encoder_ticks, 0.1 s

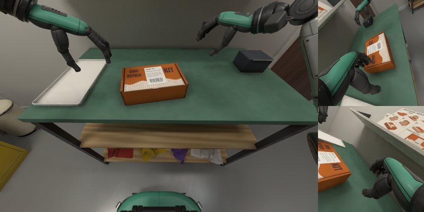R joints 68 43 -19 97 80 -66 -17, 652 -180 987, 35 36 -86, 61 61 50, 59, tips 15 10 125, 21 84 125, 4 84 126, -13 85 122, -27 86 109. L joints 86 59 -38 105 103 -87 -19, 523 202 984, 2 -7 -100, -46 88 -7, 75, tips 15 -2 124, 21 -91 125, 4 -92 126, -13 -92 122, -27 -92 108. Torso joints 122. Base. Head 0 33. Camera 216 0 1147, 64 0 -77, 0 -100 0
2822,2533,1829,3151,2961,1301,1858,59,15,10,125,21,84,125,4,84,126,-13,85,122,-27,86,109,3025,2723,1618,3238,3215,1063,1837,75,15,-2,124,21,-91,125,4,-92,126,-13,-92,122,-27,-92,108,122,0,0,2048,2048,2422

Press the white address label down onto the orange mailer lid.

2822,2533,1829,3149,2962,1301,1856,60,15,9,125,21,84,125,4,84,126,-13,85,122,-27,86,110,3013,2768,1648,3236,3234,1062,1825,75,15,-2,124,21,-91,125,4,-93,126,-13,-92,122,-27,-94,107,122,0,0,2048,2048,2422
